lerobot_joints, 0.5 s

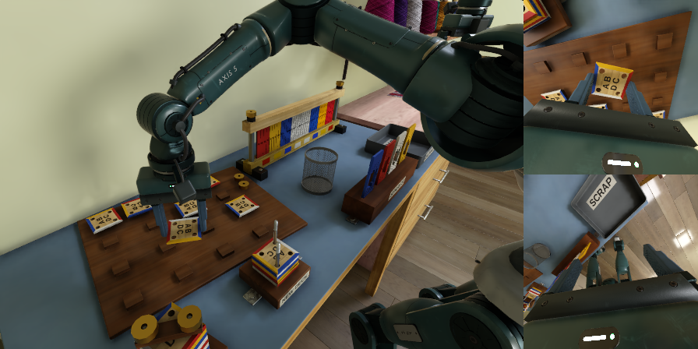R joints 113 35 -86 104 -67 102 -108, 400 -116 302, 0 0 -100, 0 -100 0, 110. L joints 112 25 106 98 -107 -62 59, 200 631 89, 0 1 -100, 7 100 1, 58. Torso joints 410. Base. Camera -196 607 439, 81 -25 -53, -29 -96 2
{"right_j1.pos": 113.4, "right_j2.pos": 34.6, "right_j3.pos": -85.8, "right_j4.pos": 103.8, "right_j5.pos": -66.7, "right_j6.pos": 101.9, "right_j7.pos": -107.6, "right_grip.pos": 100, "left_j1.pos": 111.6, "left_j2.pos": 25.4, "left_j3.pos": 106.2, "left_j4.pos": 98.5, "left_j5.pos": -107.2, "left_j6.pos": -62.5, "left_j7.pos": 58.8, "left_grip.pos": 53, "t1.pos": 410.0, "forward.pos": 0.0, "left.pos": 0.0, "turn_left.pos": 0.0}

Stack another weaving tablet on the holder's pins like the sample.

{"right_j1.pos": 113.4, "right_j2.pos": 34.6, "right_j3.pos": -85.7, "right_j4.pos": 103.7, "right_j5.pos": -66.7, "right_j6.pos": 101.9, "right_j7.pos": -107.6, "right_grip.pos": 100, "left_j1.pos": 125.8, "left_j2.pos": 19.4, "left_j3.pos": 96.4, "left_j4.pos": 119.9, "left_j5.pos": -113.3, "left_j6.pos": -58.3, "left_j7.pos": 9.4, "left_grip.pos": 44, "t1.pos": 409.5, "forward.pos": 0.0, "left.pos": 0.1, "turn_left.pos": 0.0}
